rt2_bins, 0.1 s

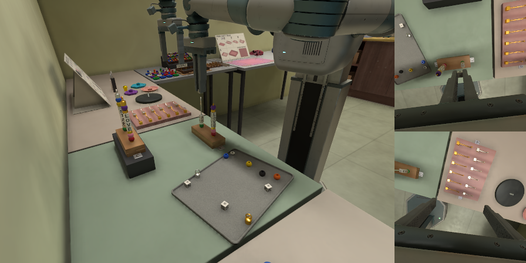R 459 -423 254, 0 0 -100, 0 -100 0, 128. L 525 -144 194, 0 1 -100, -13 -99 -1, 14. Base. Camera 970 408 400, -53 -70 -47, -78 62 -4

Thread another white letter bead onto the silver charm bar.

0 128 128 128 128 128 128 0 128 128 127 128 128 128 235 128 128 128
